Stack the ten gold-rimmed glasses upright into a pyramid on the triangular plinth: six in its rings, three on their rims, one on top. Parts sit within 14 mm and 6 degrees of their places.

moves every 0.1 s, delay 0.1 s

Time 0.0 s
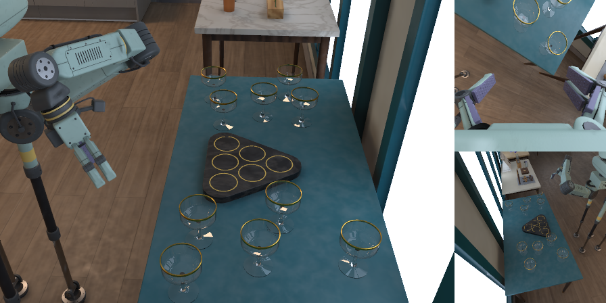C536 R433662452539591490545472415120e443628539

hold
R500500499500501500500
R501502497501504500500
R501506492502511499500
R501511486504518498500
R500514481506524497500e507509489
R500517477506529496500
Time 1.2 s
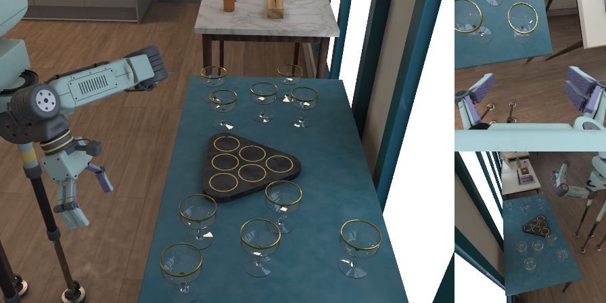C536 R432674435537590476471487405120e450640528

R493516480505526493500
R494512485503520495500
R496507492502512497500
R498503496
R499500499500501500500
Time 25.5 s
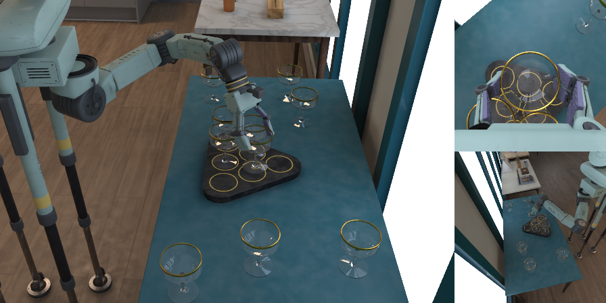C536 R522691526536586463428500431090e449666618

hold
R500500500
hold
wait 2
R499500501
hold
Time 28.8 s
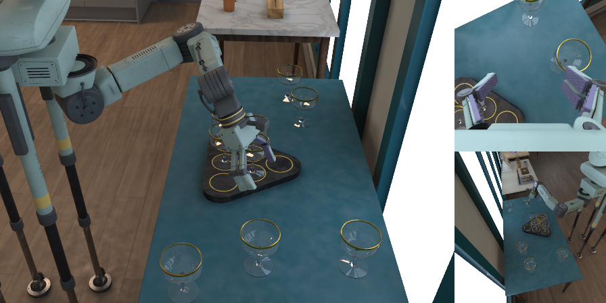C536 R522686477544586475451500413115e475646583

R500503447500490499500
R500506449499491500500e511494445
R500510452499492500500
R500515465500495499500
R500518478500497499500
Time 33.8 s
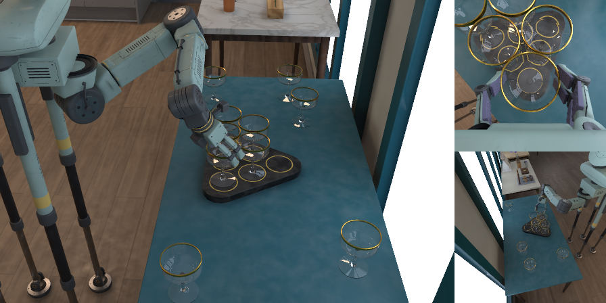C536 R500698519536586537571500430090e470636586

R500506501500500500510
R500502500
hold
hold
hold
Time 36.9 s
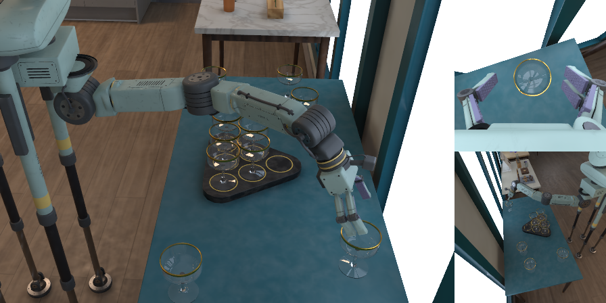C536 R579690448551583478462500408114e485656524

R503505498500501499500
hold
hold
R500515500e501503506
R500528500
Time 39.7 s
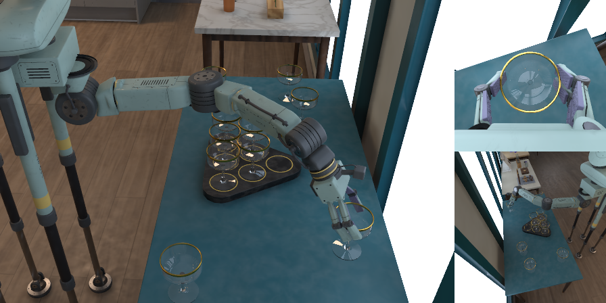C536 R576699458554582479463500407090e488660541

R481491552500491501500
R481492553500490501500
R480493552500489501500e489490543
R480494552501488501500e485489543
R481494552501488501500e484491540
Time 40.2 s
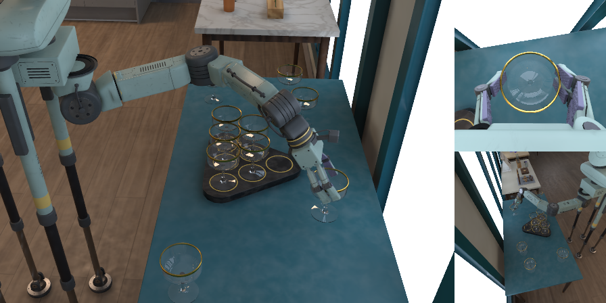C536 R566695485556582488479499402090e483655568

R481494552500489501500e483492538
R481495553500489501500e480493539
R481495552500489501500e479494536
R481496552500489501500e477495535
R481496551500490500500e475495534
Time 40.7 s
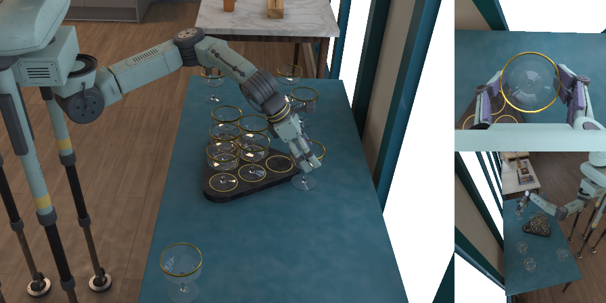C536 R554692515557582500502499400090e471651593

R481496550501492500500
R482497547501493501500
R486502538500495501500
R490506528500496501500
R495505513
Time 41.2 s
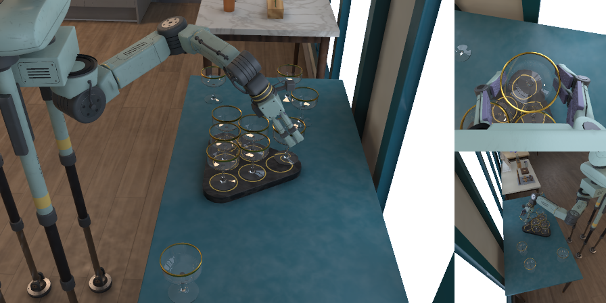C536 R546691537557582507513500401090e460651606

R499501504
hold
hold
R498507500
R496514500e498503503
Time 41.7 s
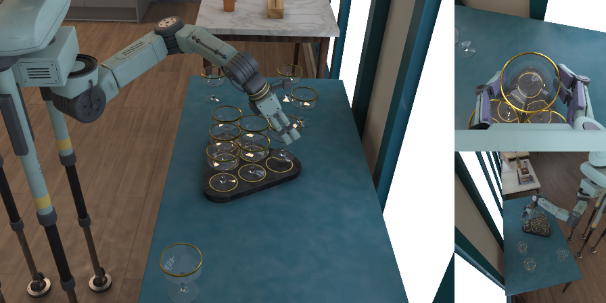C536 R545692541556582509515500401090e458652608

R496516500
R496515500
R497511500
R499506500500500500510
hold
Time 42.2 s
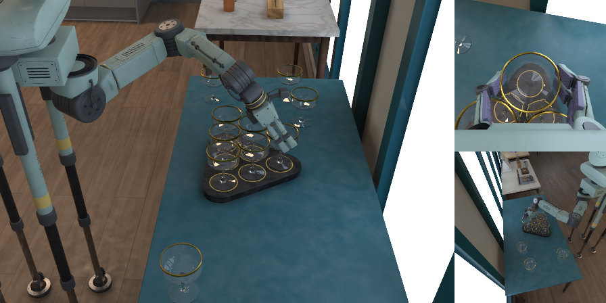C536 R543700541556582509515500401090e457654610

hold
hold
hold
hold
R498489498500500500514
R495477494
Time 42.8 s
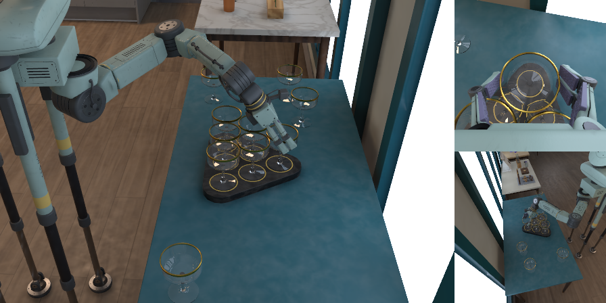C536 R543700541556582509515500401100e457654610

R487470483500502500500
R479473473500504500500
R473478463500507500500e505483489
R471486457500508501500e509486486
R471492454500509501500e512489483
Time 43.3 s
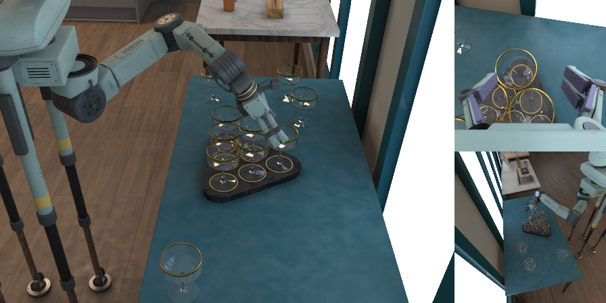C536 R534687530557582505509500400114e459647606

R471496452500511502500e515494481
R473498451500512502500e517497479
R475500452500513502500e517497477
R475502451500514501500e516496476
R475502451500514501500e516497475
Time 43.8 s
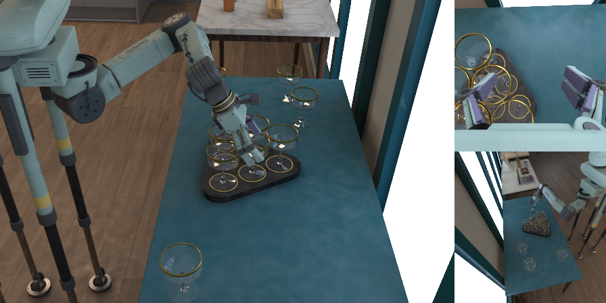C536 R520685504555584494489501401114e467643595

R475502452500514501500e517499472
R474502451500514502500e517499470
R474503452500514502500e516499469
R474502452500514501500e515500467
R473502450500514501500e514500464
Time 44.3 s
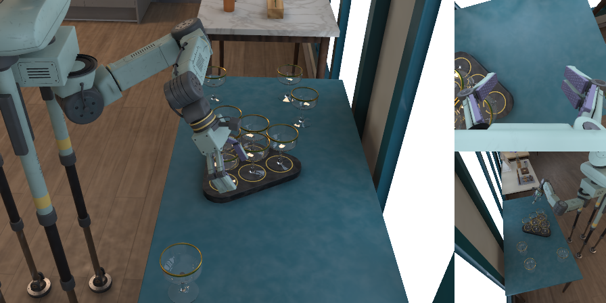C536 R506686478550585482464501407114e476642579

R473502452500514501500e512500463
R473502451500514501500e511500462
R473502452500513501500e509500460
R473503451500512501500e507500457
R473503453500511501500e505501457
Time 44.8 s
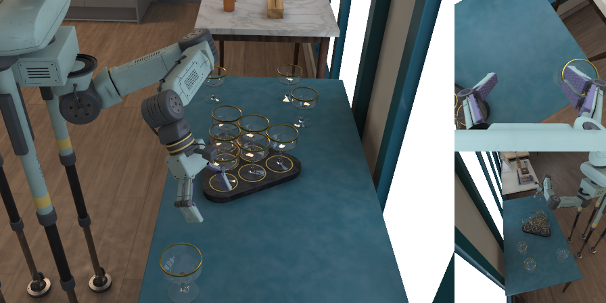C536 R490687449541586470440501420114e483641553

R474504455500509501500e503502458
R476507457500508501500e501503459
R482512467499506500500
R489514480499504500500
R494510491
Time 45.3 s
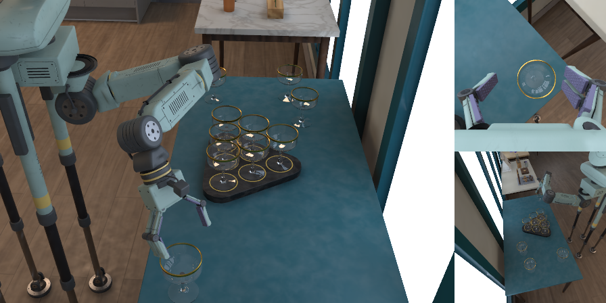C536 R479691429536587465430500429114e483642536

hold
R500500500
hold
hold
hold
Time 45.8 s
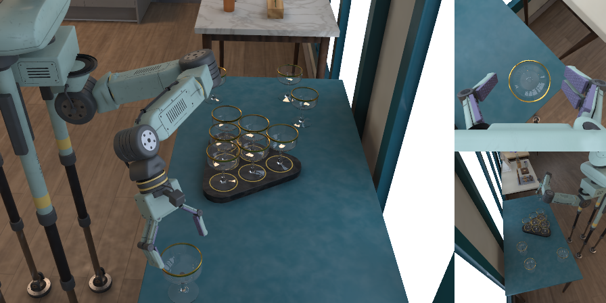C536 R477693426535587464428500430114e484644534

R500514500500499500500
R501527500500498500500
R501528500500498500500
R500519501500498500472e501505498
R500513501
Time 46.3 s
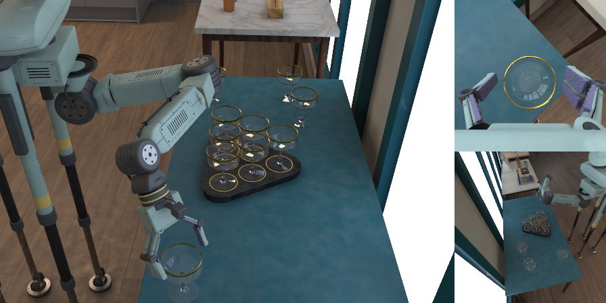C536 R478702426536587465430500428114e485648533

R500508500
R500505500
hold
hold
hold
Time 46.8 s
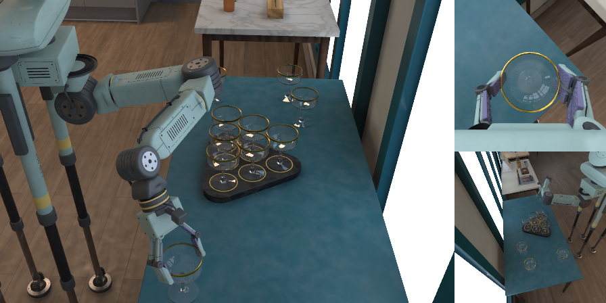C536 R478706426536587465431500428090e485649533

hold
R500500500500500500495
hold
hold
R501489505
R503477512
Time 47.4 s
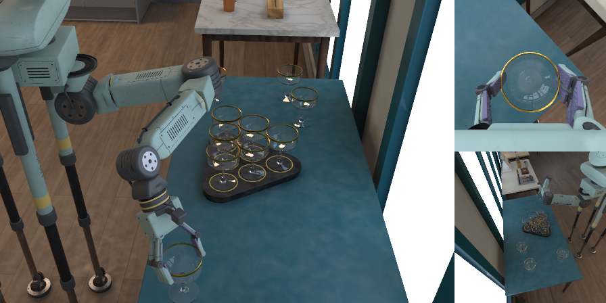C536 R478706426536587465431500428090e485649533

R507469524500499500500
R511467534e497485536
R514467542500498500500e495485545
R514469546e493489547
R514471547501498500500e491492547
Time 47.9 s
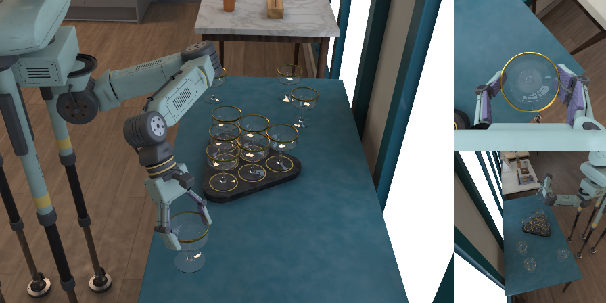C536 R482690441536586465432500427090e484643549

R514472547501497500500e489494546
R514472547500497500500e487497545
R515472549500497500500e485499545
R515474549501497500500e484501543
R515475550501497500500e482503542
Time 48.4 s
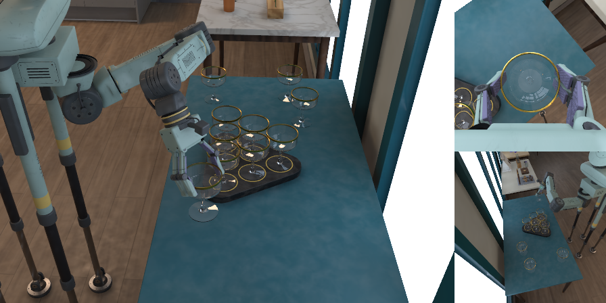C536 R489675466538586467435499424090e477641574

R515477550500497500500e480505541
R516479552500497500500e479508540
R516483553e478511538
R516486553501497500500e478513536
R516489554e477514533
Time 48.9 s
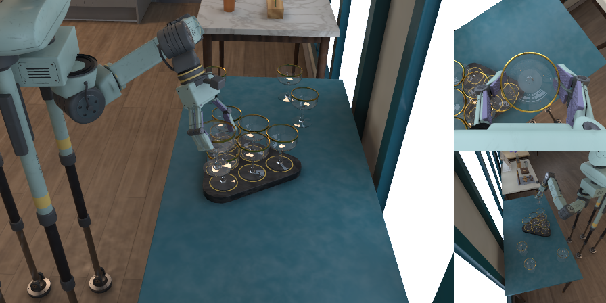C536 R498663496539586469438500421090e464646600

R517492555500497500500e474516534
R516497555
R515501550500498500500
R512506540
R508508528501499500500e486512513
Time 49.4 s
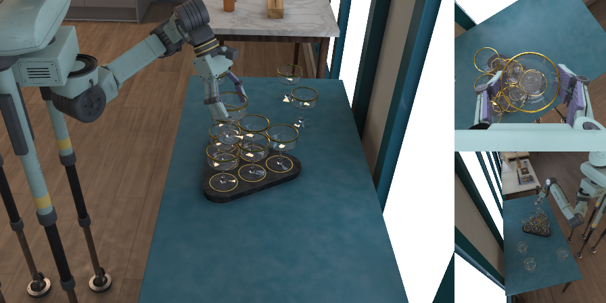C536 R506661524541586470442499419090e452657614

R504506514
R501502504
hold
hold
R500506500
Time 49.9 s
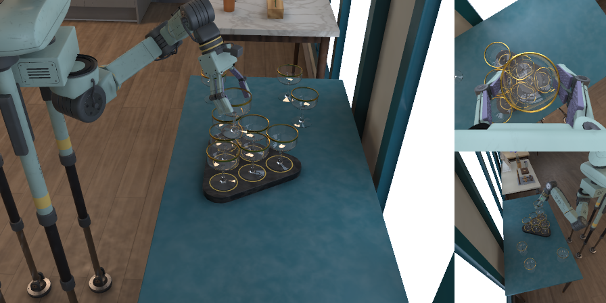C536 R507663529541587471442500418090e450658616

R500512500
R501516500
R501515500
R500510499
R499506500500500500511
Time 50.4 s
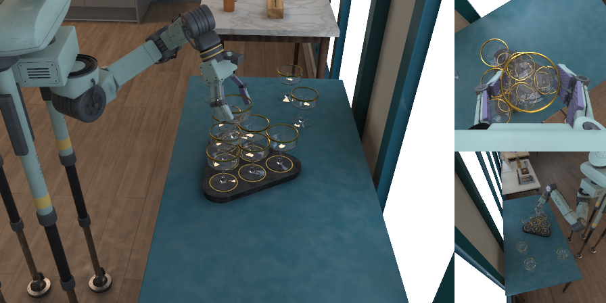C536 R508669529541587471442500418090e450663617

R499502500
hold
hold
hold
hold
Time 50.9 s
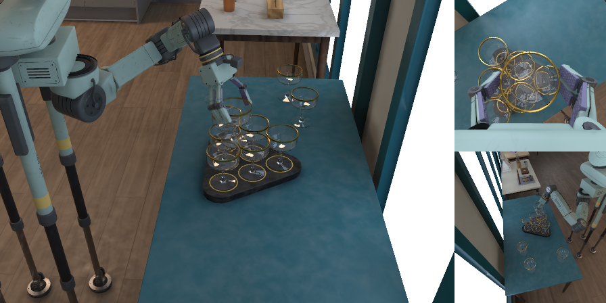C536 R507671529541587471442500418101e449664617

R501489502500500500514e498489500
R502477505500499500500e499484499
R504467516500497500500e497484500
R507467527500495500500e492486503
R512475539500493500500e485490508
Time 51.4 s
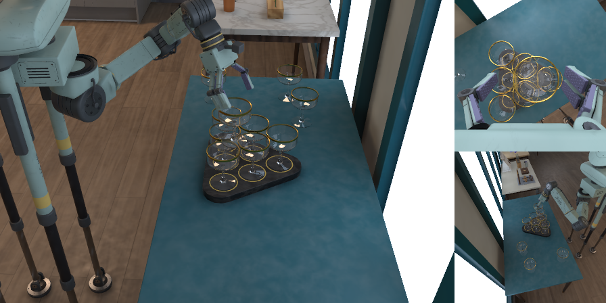C536 R509661534542587472444500417115e449659617

R516485546500490500500e482496511
R518494550500488499500e481502512
R520501550500487499500e483506511
R521506550500486499500e484508510
R522510550500484499500e485508509
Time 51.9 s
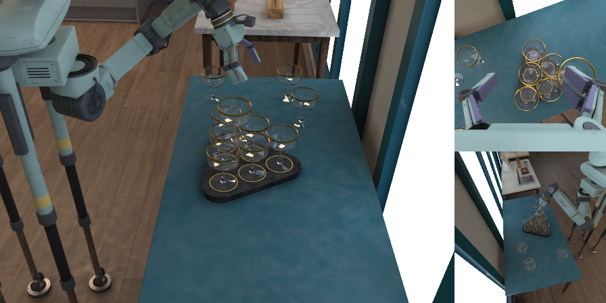C536 R518655559547586480462500408115e440657622

R522512548500484499500e487505507
R522513548500483499500
R522515546500483499500
R522516546501483499500
R522516546501483499500e494503503
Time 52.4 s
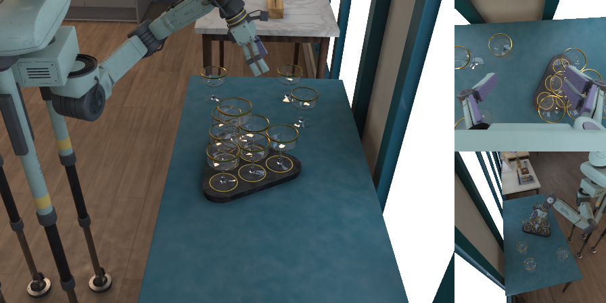C536 R529663585552586495491499400115e434661626

R521516546501482498500
R521517548501482498500
R522518547500483499500
R522518547500483499500
R522518547501483499500e507501497
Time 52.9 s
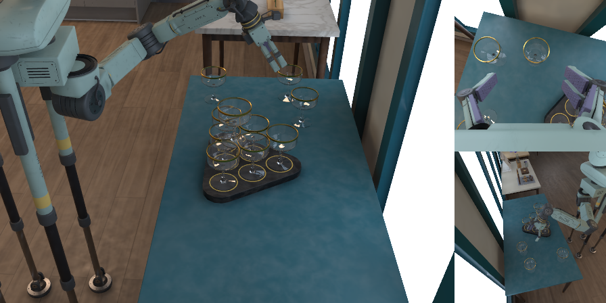C536 R541671610552585512523499403115e433664626

R521518546501484498500e507500497
R521519545501485498500
R521519544501486499500
R522519544501487499500
R521521543501488499500
